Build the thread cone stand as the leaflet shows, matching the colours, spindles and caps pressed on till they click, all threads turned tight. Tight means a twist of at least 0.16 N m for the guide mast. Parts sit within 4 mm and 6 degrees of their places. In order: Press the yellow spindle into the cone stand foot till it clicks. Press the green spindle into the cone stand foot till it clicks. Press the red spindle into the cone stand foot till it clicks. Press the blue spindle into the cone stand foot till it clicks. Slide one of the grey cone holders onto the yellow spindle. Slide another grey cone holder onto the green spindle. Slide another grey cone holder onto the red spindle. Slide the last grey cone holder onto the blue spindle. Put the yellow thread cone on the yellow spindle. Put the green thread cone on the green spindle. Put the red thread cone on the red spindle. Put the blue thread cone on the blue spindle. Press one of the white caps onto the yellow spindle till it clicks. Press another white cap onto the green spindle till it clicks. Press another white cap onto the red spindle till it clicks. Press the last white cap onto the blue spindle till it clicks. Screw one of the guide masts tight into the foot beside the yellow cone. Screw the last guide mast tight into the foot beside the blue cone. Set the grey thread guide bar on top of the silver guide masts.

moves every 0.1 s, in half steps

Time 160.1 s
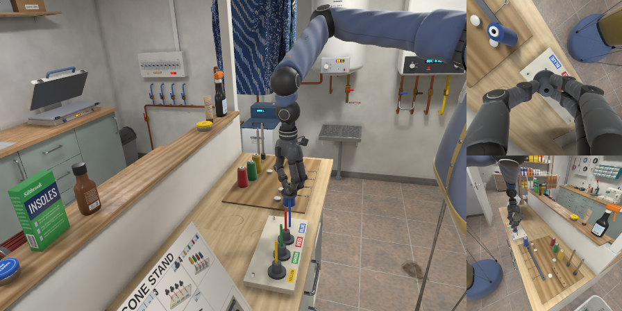C523 R540638497500600500550500413019t500479676i515520678m485521678e589511582

hold
hold
hold
R502502497498500499500
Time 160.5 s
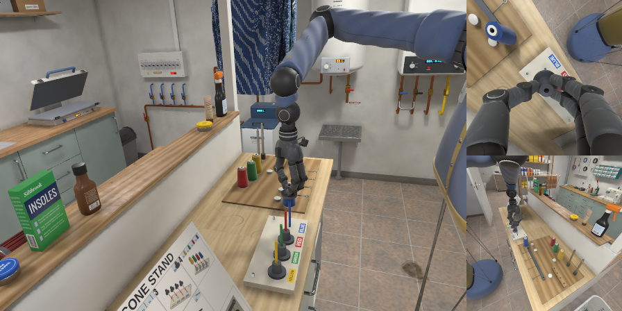C523 R539638497500600500550500413019t500479676i515520678m485521678e589512582

R502506497497500498500
R502510497496500499500
R501510498
R501514498500500500500
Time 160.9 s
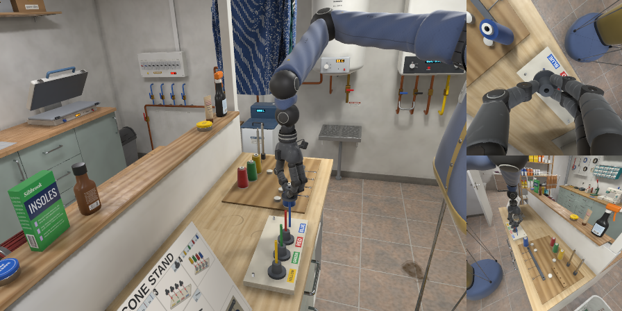C523 R540641497501600497550497413019t500479676i515520678m485521678e590514583

R502520497
R501536496
R502554497e492534497
R502572497
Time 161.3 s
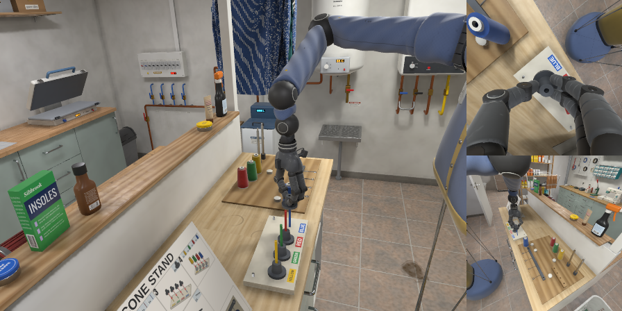C523 R540651497501600498550497413019t500479676i515520678m485521678e588519582

R501582498
R502584497
R504578498
R502558497e495536496
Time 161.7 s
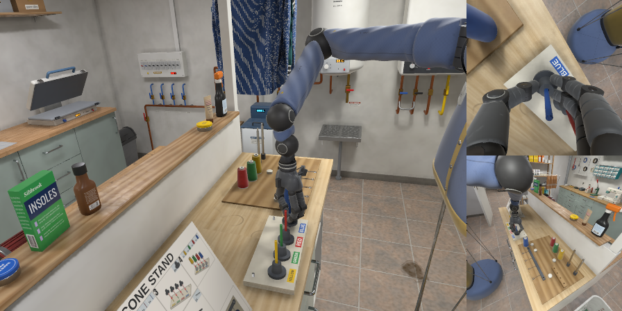C523 R540668497502600498550497413019t500479676i515520678m485521678e585531581

R502534497
R501512496
R504504498
hold
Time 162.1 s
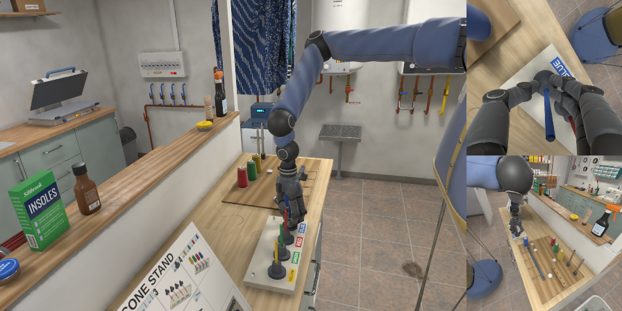C523 R540671497501600498550497413019t500479676i515520678m485521678e584533580

hold
Rt500504500i500497499m500496499
Rt500501500i500499500m500499500
Rt500499500i500501500m500501500
Rt500498499i500502500m500502500
Rt500497500i500504500m500504500
Rt500496500i500505500m500504500
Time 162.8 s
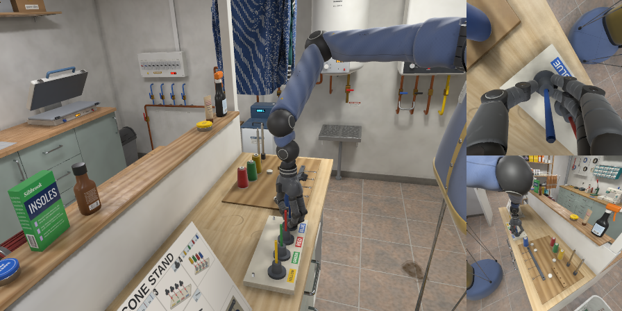C523 R540671497501600498550497413024t500477676i515523678m485524678e585533580

Rt500488500i500513500m500512500
Rt500484500i500516500m500515500
Rm500512500
hold
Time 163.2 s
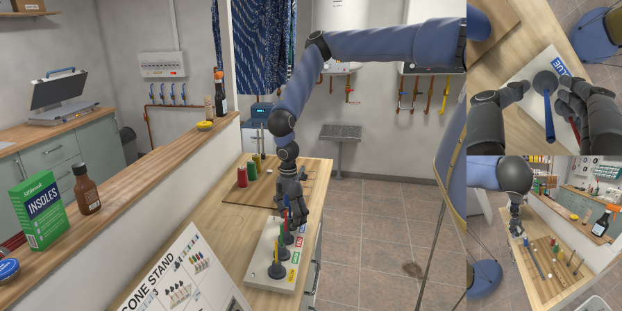C523 R540671497501600498550497413055t500461676i515538678m485538678e585533580

Rt500497501
hold
R501496496t500499500
R501486496
R500472497
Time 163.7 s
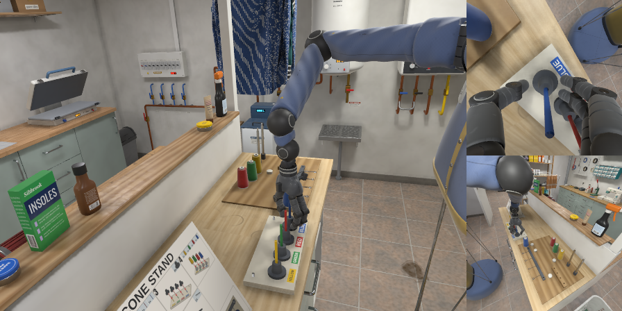C523 R540670497501600498550498413058t500459677i515539678m485539678e585533580

R501448498
R501426498
R500406500e520438513
R498398506
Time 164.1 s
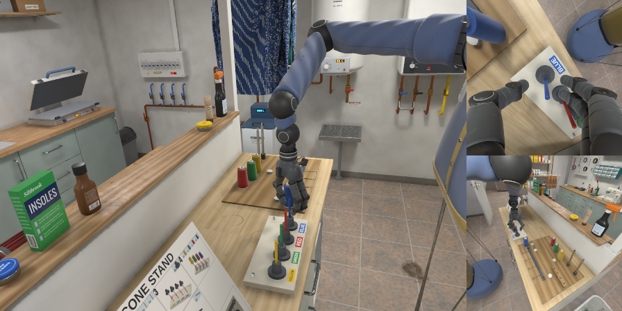C523 R540654498500600497550498413058t500459677i515539678m485539678e588524582

R495404524
R493422542
R488440569501498498500
R482456589e569472532
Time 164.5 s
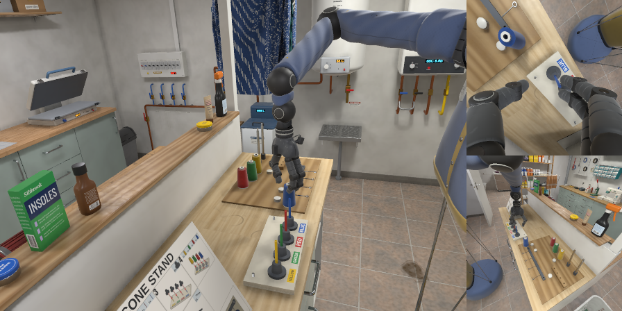C523 R538639509501600498551498414058t500459677i515539678m485539678e597513587

R481474608501498498500e573482533
R478488619503498500500e568494529
R476500625503498500500e561504526
R476508625502496501500e554508521
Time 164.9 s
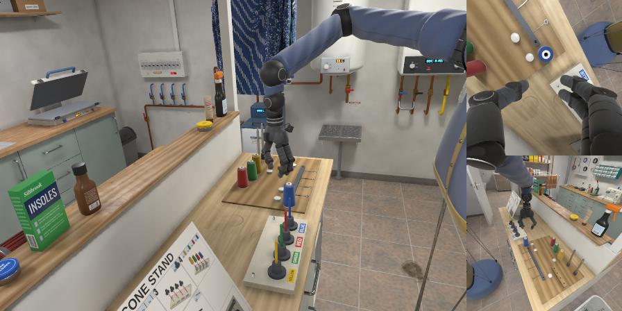C523 R533637531501600498552498414058t500459677i515539678m485539678e611511593

R477512626e545512517
R478512624503498502500e538512513
R478512624504498501500e526508509
R478512624
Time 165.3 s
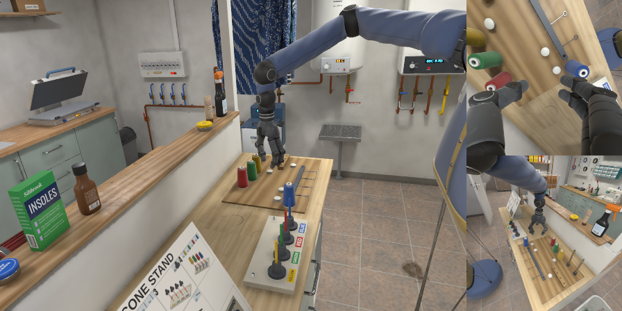C523 R528641562501600498554498416058t500459677i515539678m485539678e620513596

R477512626503498502500
R476512625503496502500
R477510626e496506499
R477512623
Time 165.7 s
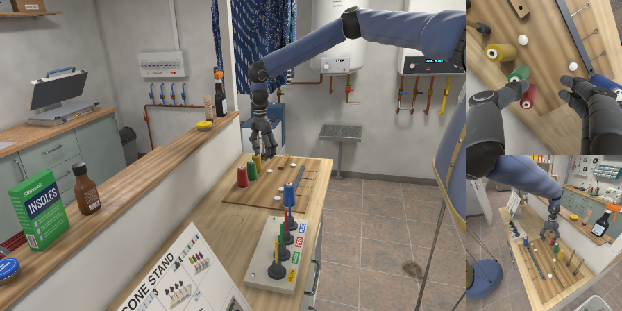C523 R523644589501600498555498417058t500459677i515539678m485539678e622514597

R476512620503498502500
R477514616
R481514601504498501500
R485514579504498501500
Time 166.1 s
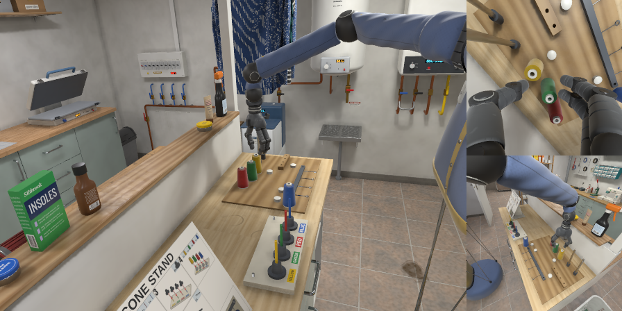C523 R518647613500600499557499418058t500459677i515539678m485539678e617517596

R491512551
R495512526
R498504509
hold
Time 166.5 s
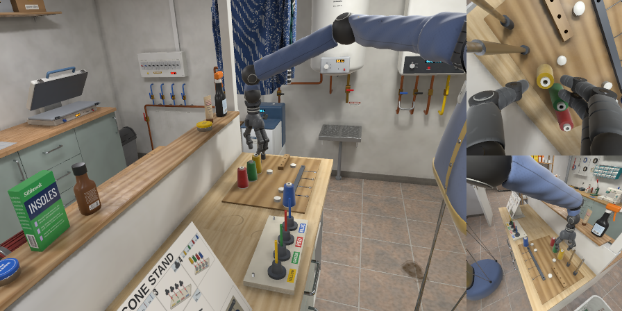C523 R517650619500600500557500418058t500459677i515539678m485539678e614519595

hold
hold
R498514496t500505500i500495500m500495500
R498532496
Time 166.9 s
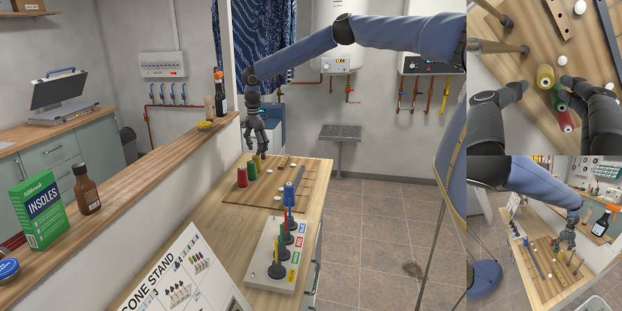C523 R517652619500600500557500418054t500461677i515537678m485537678e614520595

R500544497t500505500i500494500m500495500
R501542498t500505500i500494500m500494500
R502534497t500505500i500494500m500494500
R504522495t500505500i500494500m500494500
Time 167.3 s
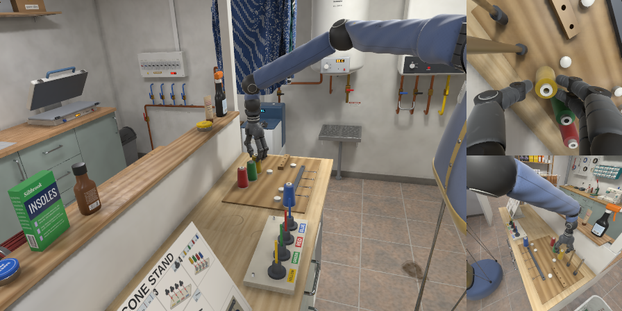C523 R517661619500600500557500418041t500467677i515530678m485531678e612525594

R501510496t500505500i500494500m500494500
Rt500505500i500500499m500494500
Rt500501500i500501500m500494500
R501498498t500502499i500497499m500498499
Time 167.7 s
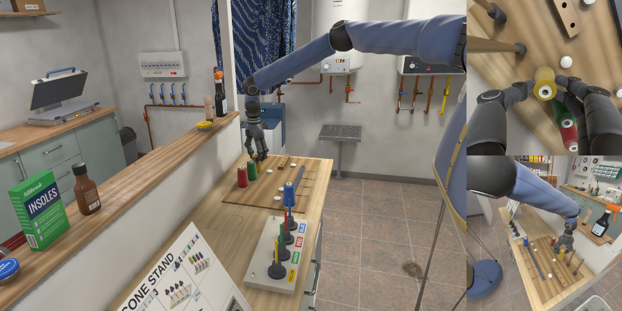C523 R516662619500600500557500418036t500470677i515529678m485527679e611526594

Rt500505498i500494499m500496498
Rt500504499i500495500m500498499
Rt500505499i500496499m500497499
hold
R502496497i500496499m500496499
R502492497
R502480497
R501462496t500506499i500495499
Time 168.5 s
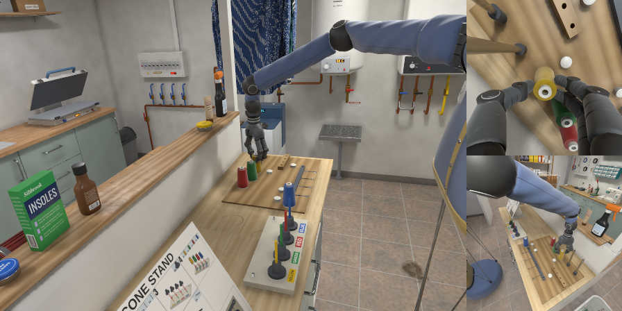C523 R517661619500600500557500418034t500470677i515528678m485527678e612525594

R501434496
R501408496t500506498m500495499
R501394486t500507498i500494499e512456501
R501396468e508452499
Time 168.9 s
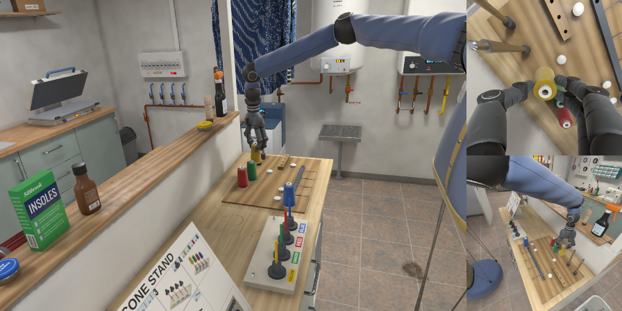C523 R517645618499600500557501418034t500471677i515528678m485527678e617517595

R501408446
R501424423i500494498
R503442397
R503456377498502499500
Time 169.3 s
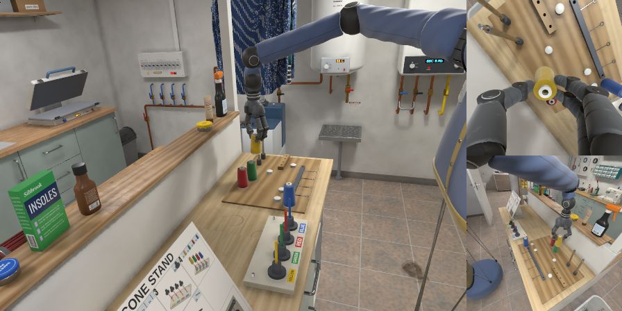C523 R517629603499600501557501418034t500471677i515527678m485526678e621510596

R503470367e489488494
R504484362498502499500e479490491
R504490360e470498490
R504492360498502499500e466500489
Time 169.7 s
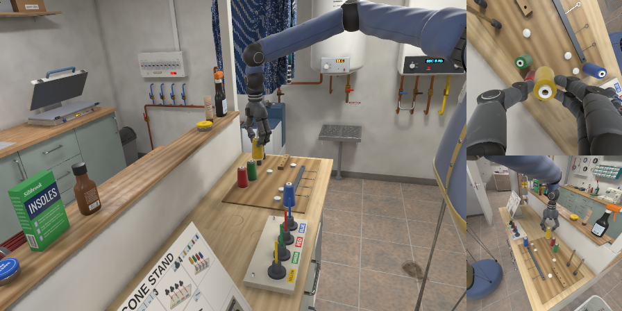C523 R518625575499600501556502417034t500471677i515527678m485526678e619507595

R504494360e462498487
R504494362498502499500e455498483
R505492361e452498481
R504492360e441480472
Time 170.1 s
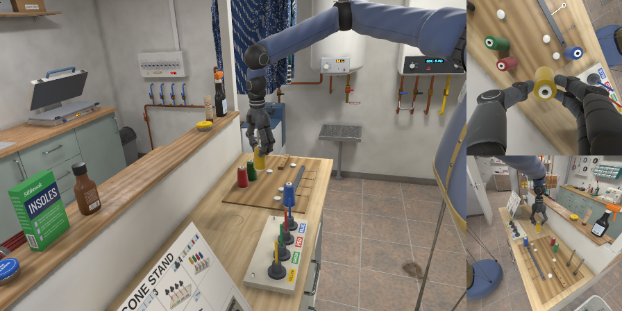C523 R518624547499600502554502416034t500471677i515527678m485526678e610505591

R505494361498502499500e434468465
R502492361e431474462
R504494362497502500500e432488461
R504494362
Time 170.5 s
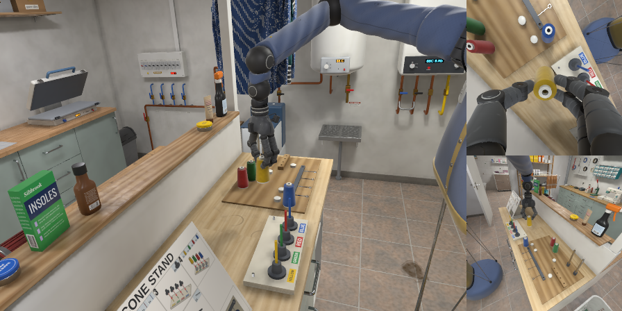C523 R519623518499600501553502415034t500471677i515527678m485526678e595499583

R504492362498502499500
R505494361498502499500e417500444
R503492361e418498440
R505492361498502499500e418500435
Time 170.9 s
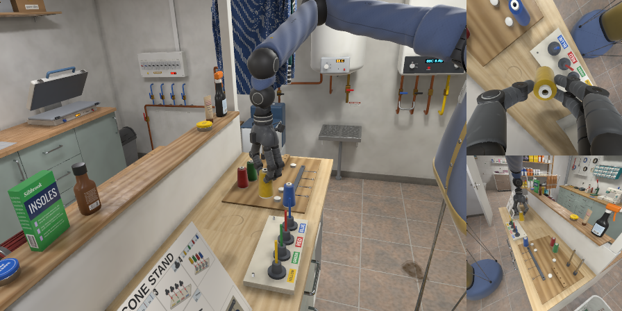C523 R519622490499600501552501415034t500471677i515527678m485526678e577498570

R507492362e417500427
R506496364498502499500e418506423
R503496364497502500500e422504418
R505500368
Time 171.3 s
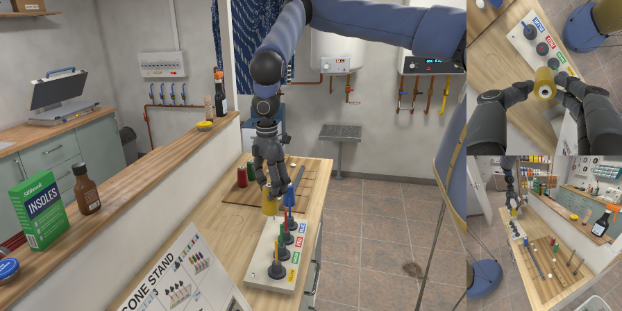C523 R520622461500600501551501414034t500471677i515527678m485526678e558498552

R506504384e436498416
R504510405500502500500e447478417
R503514437e467482445
R502514464e482504474
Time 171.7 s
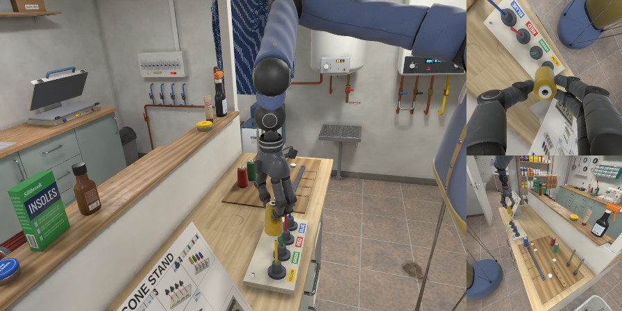C523 R520624441500600501550501413034t500471677i515527678m485526678e546495534

R502510487e496510499
hold
hold
hold
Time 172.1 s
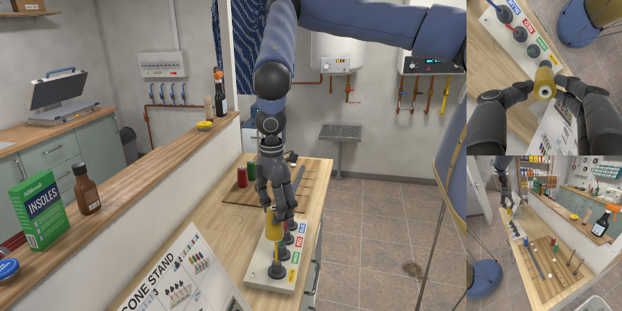C523 R521626440500600500550500413034t500471677i515527678m485526678e545496534

R505502494
R507508490
R506510492
R504512495
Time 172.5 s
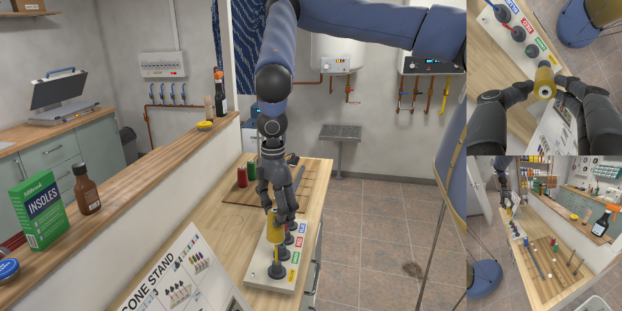C523 R521627439500600501550500413034t500471677i515527678m485526678e544497533

R501514498
R501520498
R502532497
R502550497
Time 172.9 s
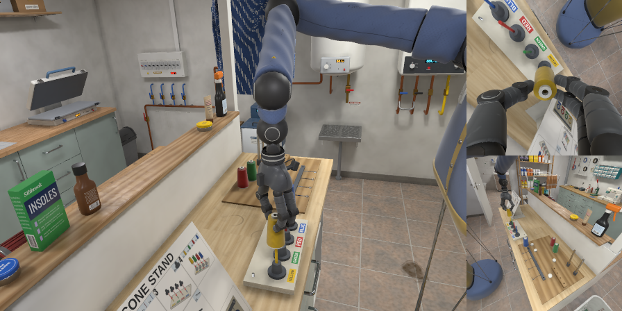C523 R521633439500600501550500413034t500471677i515527678m485526678e543501533

R501566496e489550502
R500578497499500502500e488556496
R502578497
R504572498
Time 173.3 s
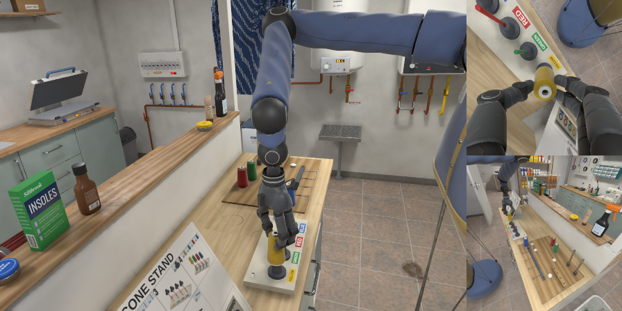C523 R521646439500600500550500413034t500471677i515527678m485526678e540512531

R504552498
R502530497
R502512497
hold
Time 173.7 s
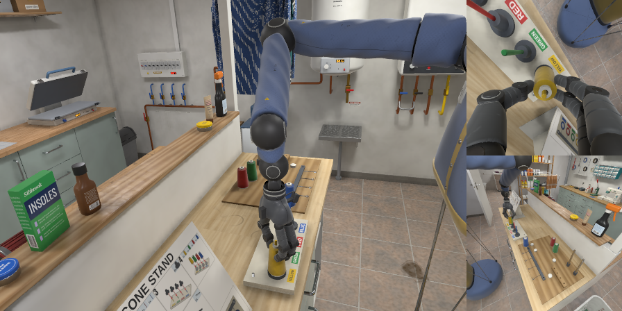C523 R521657439500600500550500413033t500471677i515527678m485526678e539519531

hold
Rt500503499i500497499m500498499
R500500497t500501500i500500501m500500501
Rt500499500i500502500m500502500
Rt500497500i500503500m500503500
Rt500496500i500504500m500504500
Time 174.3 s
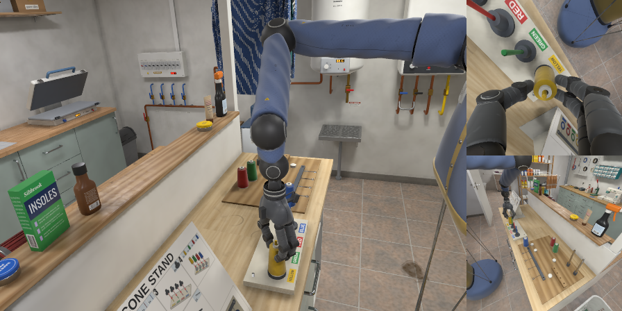C523 R521657439500600500550500413037t500469677i515529678m485528678e539519531

Rt500492500i500507500m500509500
Rt500491500i500509500m500510500
hold
hold
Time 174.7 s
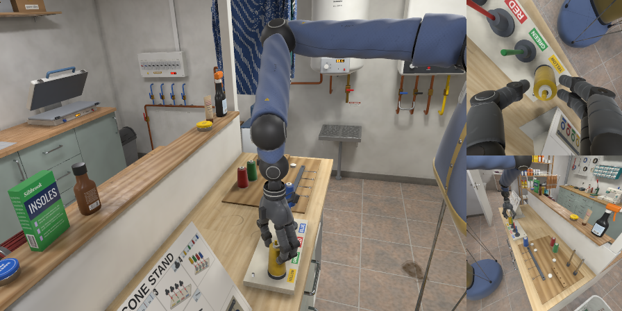C523 R521657439500600500550500413055t500460677i515538678m485538679e539519531

hold
R502490497
R501480498
R501460498e507470508
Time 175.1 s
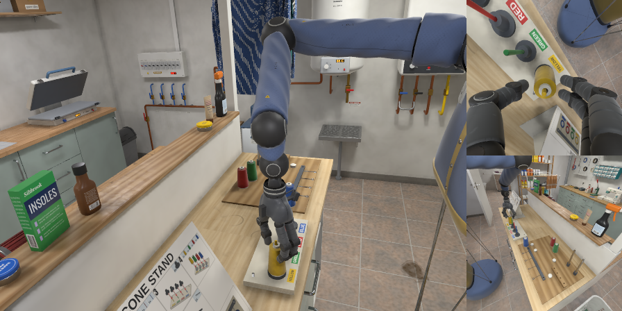C523 R521654439500600500550500413058t500459677i515539678m485539678e539518531

R502440501e509454504
R500430513
R497434533
R496444562
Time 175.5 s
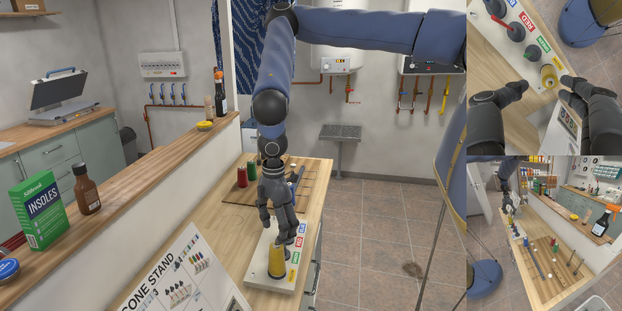C523 R521642443499600500550500413058t500459677i515539678m485539678e543508535

R493456592e561464579
R492474617e572474590
R490488628501500498500e577484591
R492500632
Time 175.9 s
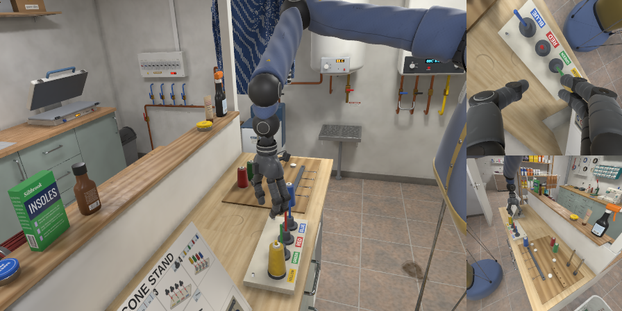C523 R519637470500600500550500413058t500459677i515539678m485539678e558501553

R491504634
R491508634e582506580
R492510632e580504571
R492510632e577506564
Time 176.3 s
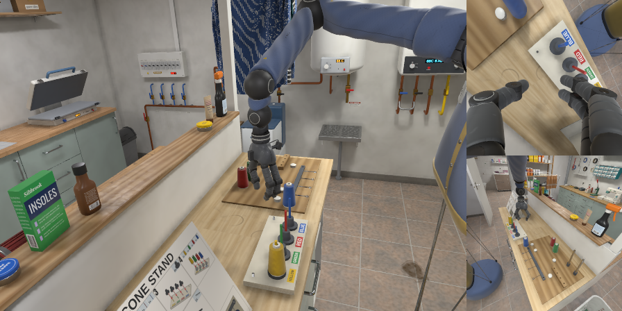C523 R517638495500600499550500413058t500459677i515539678m485539678e575502570

R491508634e575506557
R491508634e573510553
R491508634e568512546
R491510634e563522543
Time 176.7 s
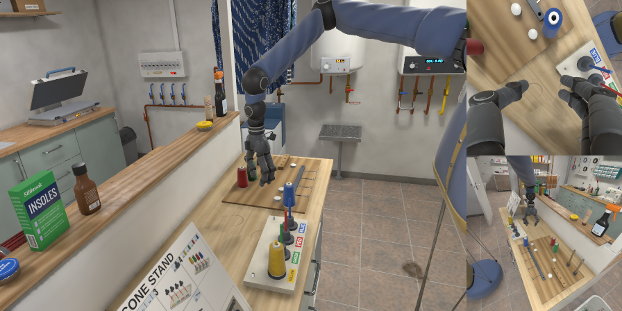C523 R515641524500600499550499413058t500459677i515539678m485539678e590503581

R490508633e563542543
R492510632e558538536
R494510634e549520528
R490508633e534514518
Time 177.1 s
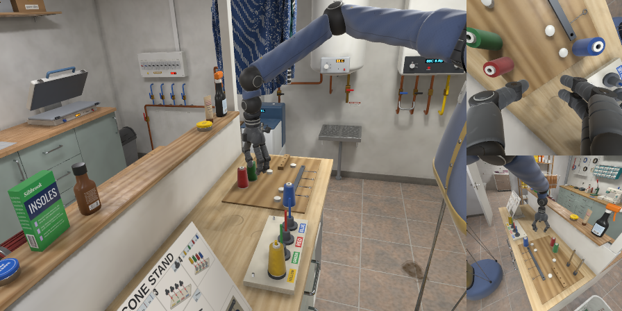C523 R513644557500600499550499413058t500459677i515539678m485539678e603509589

R490506633
R491508631e529536517
R491510631
R494512621
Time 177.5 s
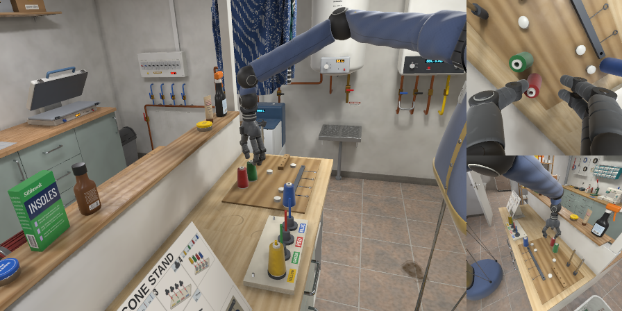C523 R511647585500600499550499413058t500459677i515539678m485539678e609514592

R493510602
R496510572
R497512543
R500508520
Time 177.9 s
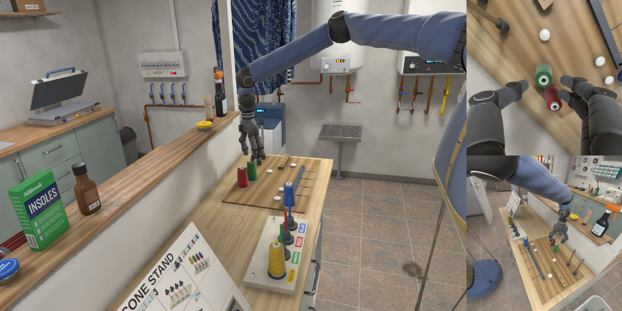C523 R510650600500600500550499413058t500459677i515539678m485539678e609517592

hold
R501496498
hold
hold
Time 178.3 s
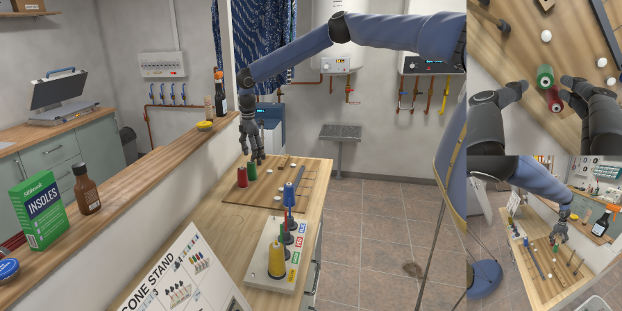C523 R510650600500600500550500413058t500459677i515539678m485539678e609517593

R500514497t500505500i500495500m500494500
R500532497
R500542497t500505500i500495500m500494500
R501542496t500505500i500494500m500494500e482524494
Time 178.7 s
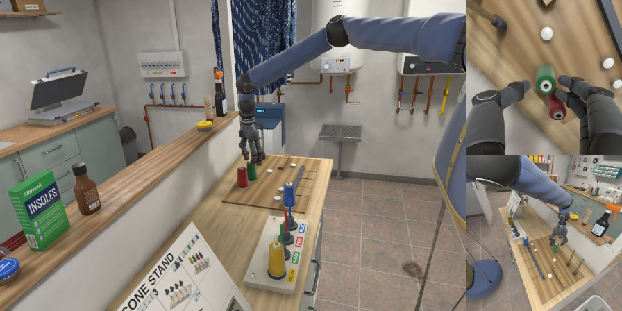C523 R509657600500600500550500413048t500464677i515534678m485533678e607521592

R502532497t500505500i500494500m500494500
R502522497t500505500i500495500m500494500
R502510497t500505500i500494500m500494500
R502504497t500505500i500494500m500494500
